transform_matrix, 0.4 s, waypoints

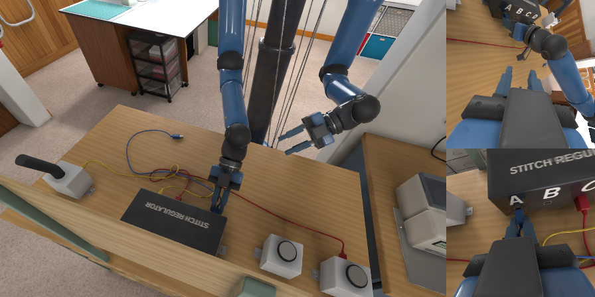R 680 -133 38, 73 -11 -68, -15 -99 0, 15. L 502 36 170, 29 -79 -55, -56 -60 57, 36. Base. Camera 940 -109 632, -64 -6 -77, -17 98 6
right matrix: 0.672 -0.149 0.726 0.680 -0.103 -0.989 -0.108 -0.133 0.734 -0.002 -0.680 0.038; gripper: 0.015
left matrix: 0.776 -0.560 0.292 0.502 -0.140 -0.603 -0.785 0.036 0.615 0.568 -0.546 0.170; gripper: 0.036
base: 0.000 0.000 0.000

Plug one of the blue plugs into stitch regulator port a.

right matrix: 0.671 -0.149 0.726 0.691 -0.097 -0.989 -0.114 -0.135 0.735 0.006 -0.678 0.039; gripper: 0.000
left matrix: 0.776 -0.559 0.291 0.503 -0.140 -0.603 -0.785 0.036 0.615 0.569 -0.547 0.169
